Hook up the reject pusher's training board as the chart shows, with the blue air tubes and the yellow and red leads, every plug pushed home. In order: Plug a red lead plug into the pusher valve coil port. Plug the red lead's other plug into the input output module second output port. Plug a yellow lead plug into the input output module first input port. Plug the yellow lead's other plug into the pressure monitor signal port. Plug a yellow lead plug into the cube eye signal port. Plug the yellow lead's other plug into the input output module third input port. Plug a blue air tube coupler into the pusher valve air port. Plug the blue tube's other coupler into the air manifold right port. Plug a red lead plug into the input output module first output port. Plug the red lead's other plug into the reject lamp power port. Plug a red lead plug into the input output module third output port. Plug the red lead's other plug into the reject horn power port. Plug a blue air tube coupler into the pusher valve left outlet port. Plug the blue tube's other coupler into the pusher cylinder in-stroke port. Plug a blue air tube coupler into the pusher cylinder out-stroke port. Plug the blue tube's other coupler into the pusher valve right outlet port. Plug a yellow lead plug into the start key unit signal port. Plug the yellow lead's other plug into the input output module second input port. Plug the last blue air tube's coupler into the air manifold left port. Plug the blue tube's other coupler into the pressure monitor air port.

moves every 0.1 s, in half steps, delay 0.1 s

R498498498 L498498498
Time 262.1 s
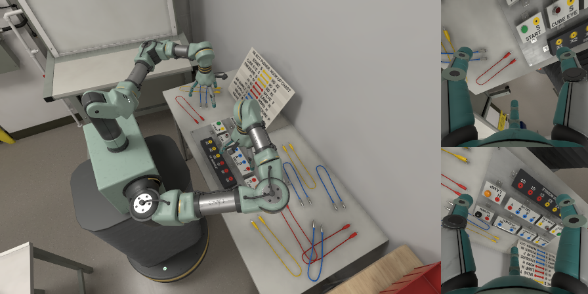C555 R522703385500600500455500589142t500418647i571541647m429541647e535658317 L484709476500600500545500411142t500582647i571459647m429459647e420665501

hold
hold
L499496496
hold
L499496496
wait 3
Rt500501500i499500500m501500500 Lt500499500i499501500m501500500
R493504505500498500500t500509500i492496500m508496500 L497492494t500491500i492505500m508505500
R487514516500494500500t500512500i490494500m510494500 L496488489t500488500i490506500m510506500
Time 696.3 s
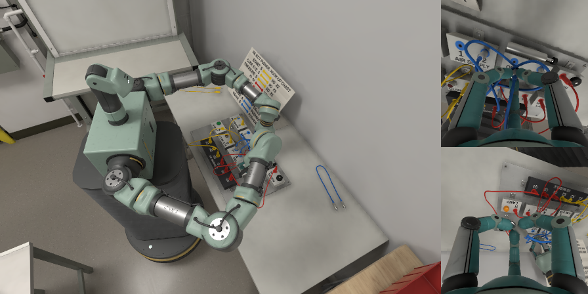C555 R530705361493599512485487598011t500488630i515508630m489506630e500660294 L552738423500600500596500470007t500512644i510494644m491494643e499670470

Le503554491
Re503502506 Le501540492
hold
hold
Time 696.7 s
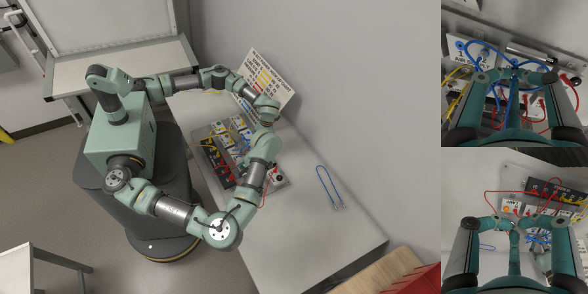C555 R530705361493599512485487598011t500488630i515508630m489506630e500661294 L552738423500600500596500470007t500512644i510494644m491494643e499677470

R498496502
hold
hold
L498504502502500502500
L498512502505500503500
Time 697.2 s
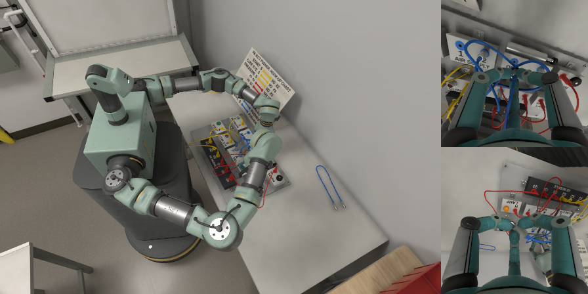C555 R530704361493599512485487598011t500488630i515508630m489506630e500661294 L552738423500600500596500471007t500512644i510494644m491494643e499680470

L498520502507500503500
L498524500507500503500
L498522500
L498518500
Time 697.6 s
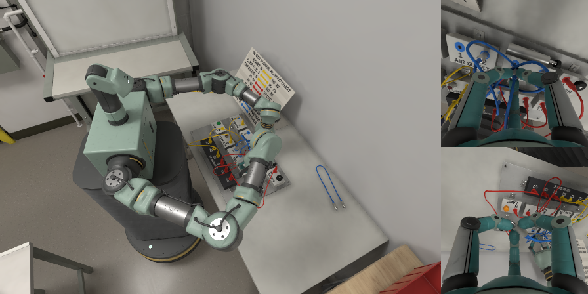C555 R530704361493599512485487598011t500488630i515508630m489506630e500661294 L552741423498600503596502471007t500512644i510494644m491494643e500681468

L496512501
L496510499
L496508499
L496508499
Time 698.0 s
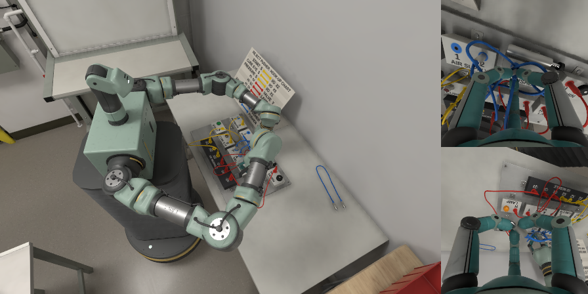C555 R530704361493599512485487598011t500488630i515508630m489506630e500661294 L552744423498600504596503471007t500512644i510494644m491494643e500682467

L496508501
L496508503
L496508503
hold
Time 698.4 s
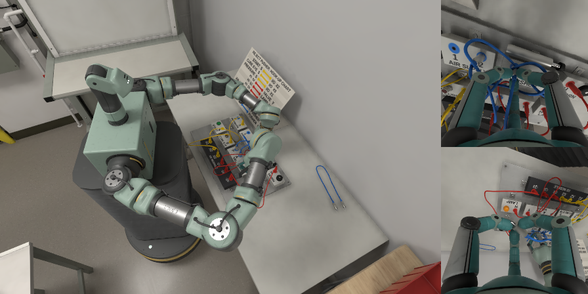C555 R530704361493599512485487598011t500488630i515508630m489506630e500661294 L552745422498600504596503471007t500512644i510494644m491494643e500683467

hold
L496510503
L496514503
L496520503
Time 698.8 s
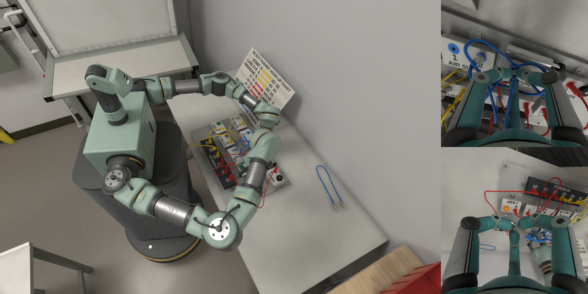C555 R530704361493599512485487598011t500488630i515508630m489506630e500661294 L552745422498600503596502471007t500512644i510494644m491494643e500683467

L496522503
L496524503
L496526503
L496524503
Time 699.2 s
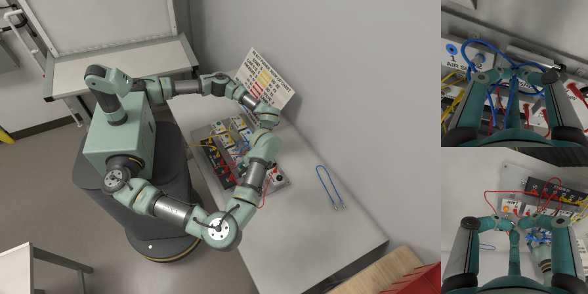C555 R530704361493599512485487598011t500488630i515508630m489506630e500661294 L552747422499600503596502471007t500512644i510494644m491494643e500684467

hold
hold
L496508503
L496500503
L496498503t500486492i480512486m518512487
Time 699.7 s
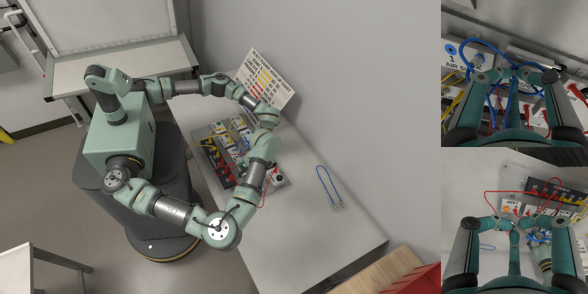C555 R530704361493599512485487598011t500488630i515508630m489506630e500661294 L552747422499600503596502471007t500511644i510494644m491494643e500684467

Lt500500499i496503497m503503498
Lt500510502i507496502m491496503
Lt500511503i509495503m489495504
Lt500511503i510494503m488495503
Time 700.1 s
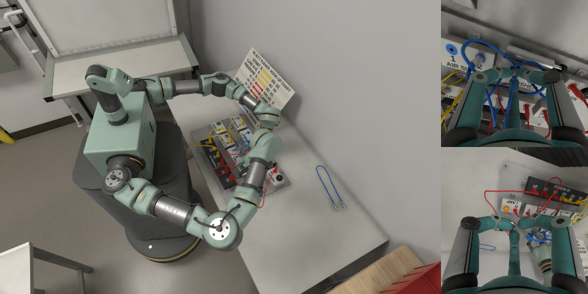C555 R530704361493599512485487598011t500488630i515508630m489506630e500661294 L552747423498600504596503471015t500517645i513492644m488492645e500684467

Lt500507502i509495503m490496502
Li507497502m492497501
hold
L496496501t500501500m495500501
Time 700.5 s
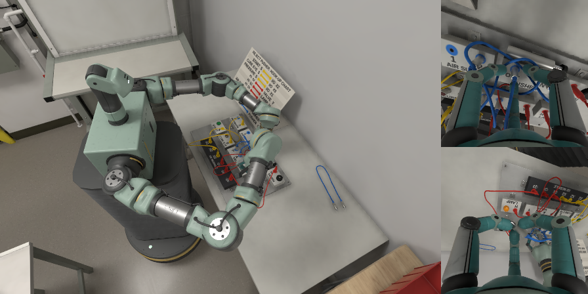C555 R530704361493599512485487598011t500488630i515508630m489506630e500661294 L552747423498600504596503471033t500525647i521488647m479487647e500684467

L496494501500500500500t500496499i497502499m502503499
L498482500t500491496i490506496m509506496
L498468500t500487495i485509493m515509493
L498444500496500499500t500489496m512508494
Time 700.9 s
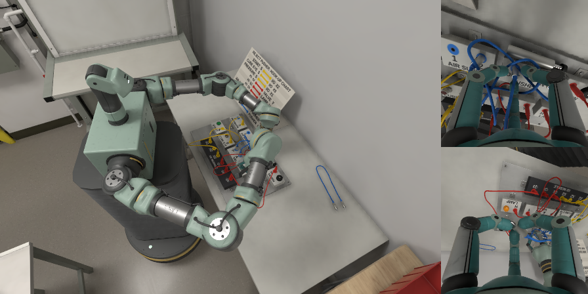C555 R530704361493599512485487598011t500488630i515508630m489506630e500661294 L552746423498600504595503470021t500519645i515491644m484490644e500684467

L496424501493500495500t500506503i508496504m493496504
L496396503i513493506m487493507
L496376503495500497500t500508503i512493505m487492506
L496370501i504497501m491495503
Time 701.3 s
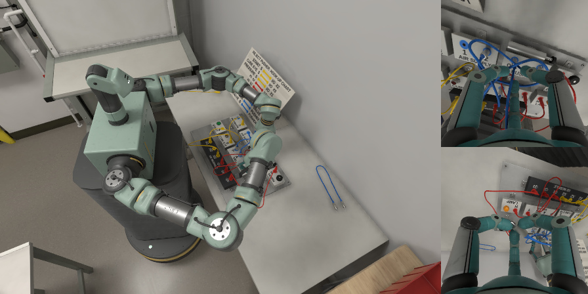C555 R530704361493599512485487598011t500488630i515508630m489506630e500661294 L552733423500600501596500470027t500522647i518490646m481489647e499677470

L496376501
L496398501i499501500m500500499
L496422501i499501500m504502498
L498450500m505503498e500478486
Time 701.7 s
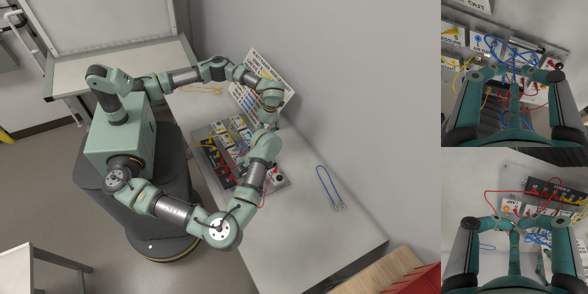C555 R530704361493599512485487598011t500488630i515508630m489506630e500660294 L552714423500600500595500470033t500522647i520488647m476486648e499664469

L498472500
hold
hold
hold
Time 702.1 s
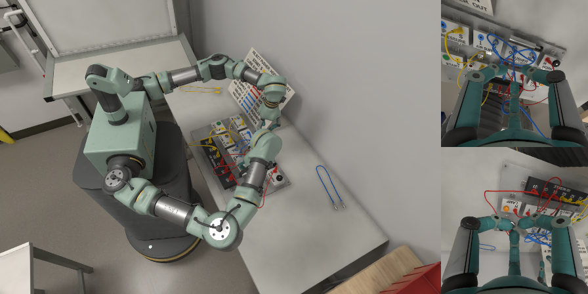C555 R530704361493599512485487598011t500488630i515508630m489506630e500660294 L552709423500600500595500470029t500522647i519489647m480489647e499661468

L496482501
L494466499498500500500
L490442491492506499500
L485430482480512501500
L480426475464524502500
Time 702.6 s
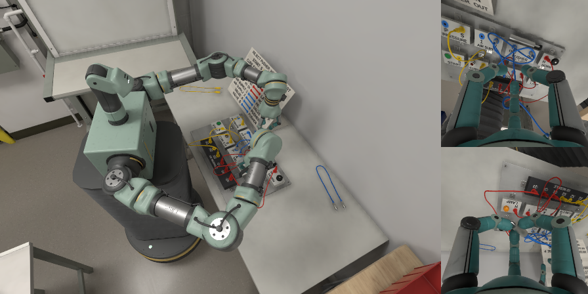C555 R530704361493599512485487598011t500488630i515508630m489506630e500660294 L552705422500600499595500470029t500522647i519489647m480489647e498658468

Rt500502500i491492493 L477430471446534503500
L476440468433542501500
L474450466424546497500
L473460462419548491500
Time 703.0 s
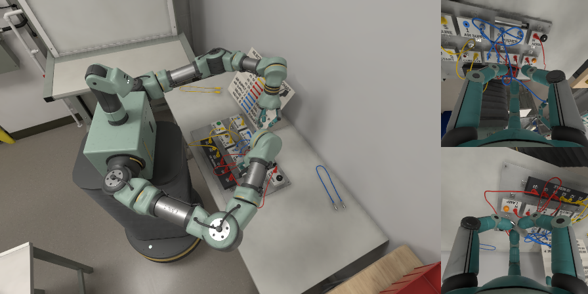C555 R530704361493599512485487598012t500488631i515507630m489506630e500660294 L549694416496596474589491455029t500522647i519489647m480489647e497657473

L473464462416546486500
L473472458416542482500
L472476456415536478500
L472484452414532474500e491636508
